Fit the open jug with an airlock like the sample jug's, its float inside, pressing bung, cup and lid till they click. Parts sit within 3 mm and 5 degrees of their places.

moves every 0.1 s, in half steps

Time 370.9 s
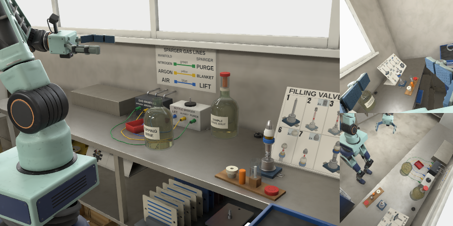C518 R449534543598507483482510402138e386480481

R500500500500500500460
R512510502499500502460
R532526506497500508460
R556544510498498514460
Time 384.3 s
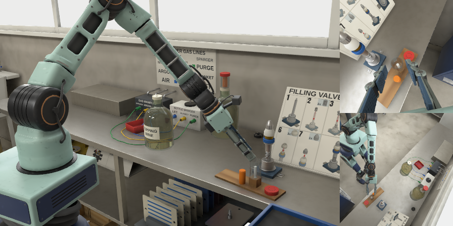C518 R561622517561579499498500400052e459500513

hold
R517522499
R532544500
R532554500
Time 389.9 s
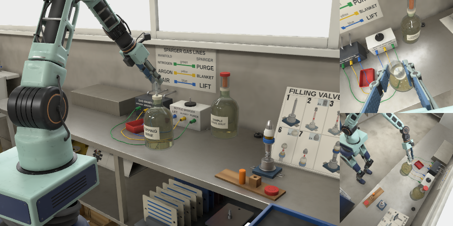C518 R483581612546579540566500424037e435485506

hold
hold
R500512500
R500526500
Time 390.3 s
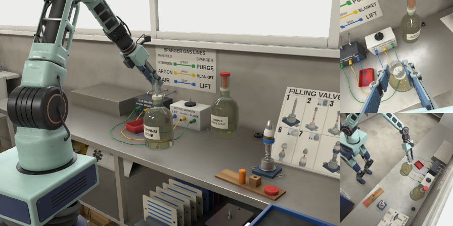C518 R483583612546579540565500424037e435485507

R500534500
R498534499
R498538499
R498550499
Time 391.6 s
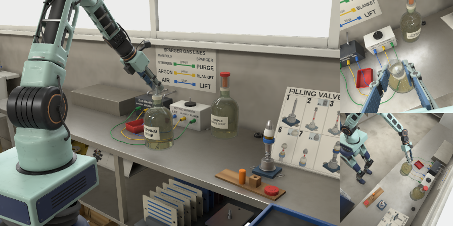C518 R483587612547578541565500424037e434487509

R497502501
R497496501
hold
hold
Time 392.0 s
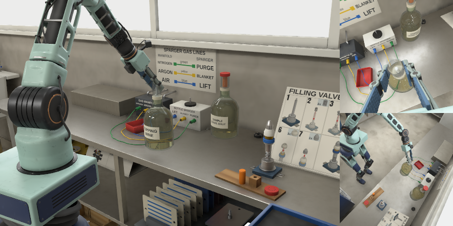C518 R483587612546579540565500424037e435487509

R497496501500500500513
hold
hold
hold
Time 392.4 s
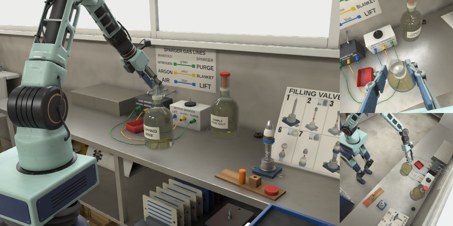C518 R483586612546579540565500424050e435487509

hold
hold
hold
R486488485
R474478470500502500500
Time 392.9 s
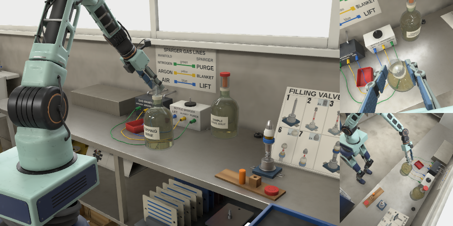C518 R482586611546579540565500424050e434486507

R475476456500506500500
R488486446500508500500
R511502434500512500500
R531516424498514499488
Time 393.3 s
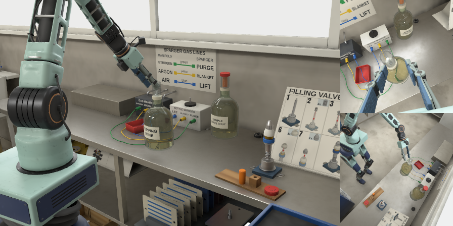C518 R480583599549579538561500420050e430480499

R547530421497514501500
R558538420499516502500
R566544421499518502500
R567546425500518500500
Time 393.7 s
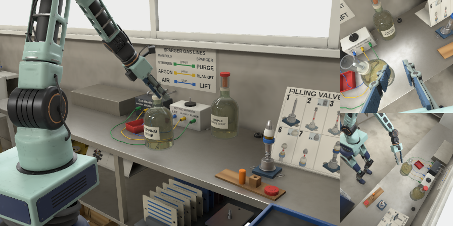C518 R492590582552579532551501414038e431479495

R568548428498516499500
R570548428497516501500
R571548431499518502500e509514524
R571548433500518500500e509518530
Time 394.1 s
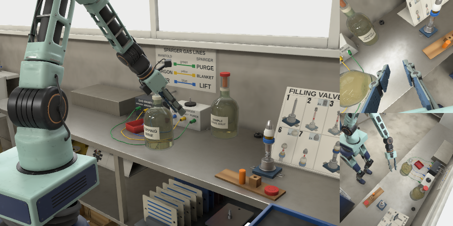C518 R507600566556579524540500408038e434481498

R568548434500516500500e514522534
R571548433500516500500
R572548433498518499500
R571548437498518499500
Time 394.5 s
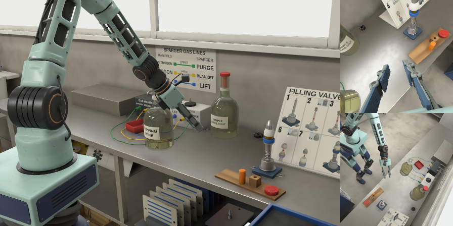C518 R523611552558579517528500404038e437486507

R572546435500516500500
R571548431500516500500e569528508
R572546433500516500500e577528496
R570548435498518499500
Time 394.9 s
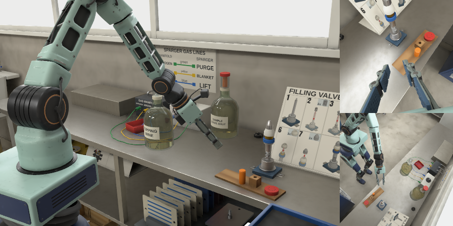C518 R539622537560580510516500401038e450493510

R568544434500516500500
R566540435500514500500
R557532443501512498500
R536524461500510500500
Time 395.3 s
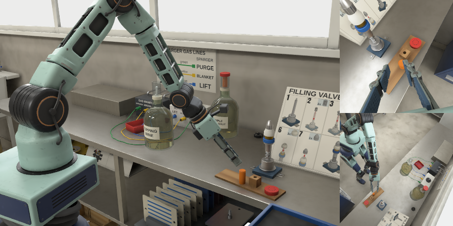C518 R552631524561580503505500400038e466499506

R518512478
hold
hold
hold
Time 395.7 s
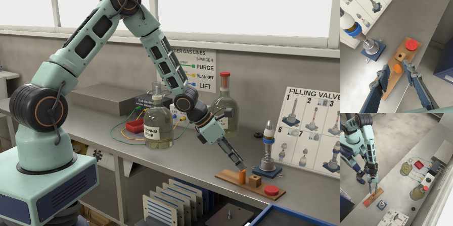C518 R555632521560580501503500400038e468501506

hold
hold
R508510503
R514520502501500498500
R514524502
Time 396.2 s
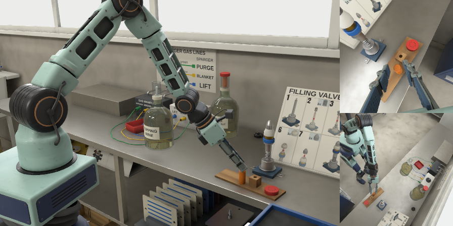C518 R556634521561579501503500400038e470502506

R510518501
R504510501
hold
hold
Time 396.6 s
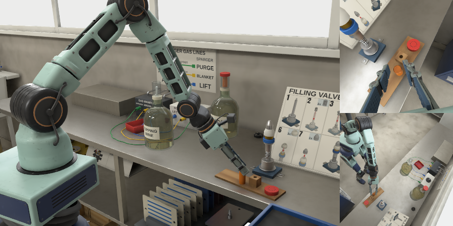C518 R557637521561579502502500400038e472505506

hold
R500500500500500500480
hold
hold
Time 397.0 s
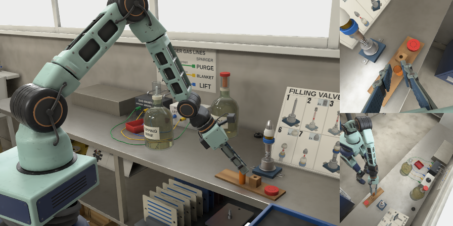C518 R557637521561579502502500400022e472504505

hold
R500496500
R497478501500498500500
R492458506500496500500
